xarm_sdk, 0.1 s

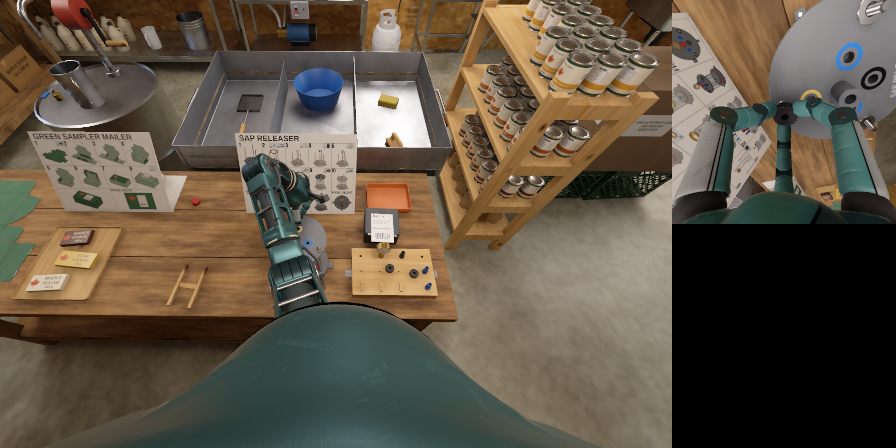R 577 129 205, 0 1 -100, -64 77 1, 22, tips 0 -18 151, 18 10 151, -16 9 151. Base. Head 1 57. Camera 100 2 900, 54 1 -84, 3 -100 0
arm.set_servo_cartesian([576.5, 129.2, 204.5, 179.6, 0.3, -140.1])
arm.set_gripper_position(124)
arm.move_thumb(0.0, -18.5, 150.8)
arm.move_index(17.8, 10.3, 151.3)
arm.move_middle(-15.8, 9.1, 151.2)
base.move(0.0, 0.0, 0.0)
head.move(1.5, 57.3)

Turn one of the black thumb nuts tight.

arm.set_servo_cartesian([576.5, 130.3, 205.5, 180.1, 0.1, -167.6])
arm.set_gripper_position(40)
arm.move_thumb(0.0, -15.4, 149.8)
arm.move_index(12.7, 7.2, 149.3)
arm.move_middle(-10.8, 6.1, 149.2)
base.move(0.1, 0.0, 0.0)
